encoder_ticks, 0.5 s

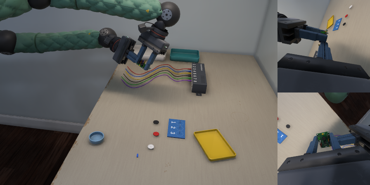R joints 100 -4 103 66 -116 -106 -64, 820 -609 155, -37 24 -90, 0 97 26, 39. L joints 69 -19 -62 48 -75 39 -124, 840 -576 147, 0 -97 -25, -37 23 -90, 0. Torso joints 546. Camera 162 -1219 569, 62 59 -52, 69 -72 1
3188,2002,3216,2801,731,842,1323,39,2829,1834,1337,2594,1189,2495,641,0,546

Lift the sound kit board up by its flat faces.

3188,2002,3215,2799,730,840,1322,51,2829,1833,1338,2594,1190,2495,641,0,546
